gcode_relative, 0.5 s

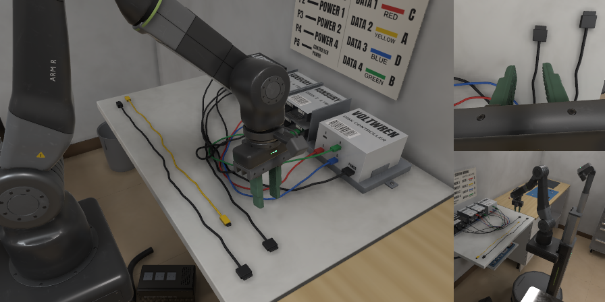R 443 -171 93, 2 -16 -99, -99 -14 0, 33. Base. Camera 114 -567 575, 41 69 -59, 86 -51 1

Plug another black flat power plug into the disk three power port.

G91 G1 X-13.2 Y-34.0 Z-38.7 A-0.3 B0.3 C-8.7 S32.7
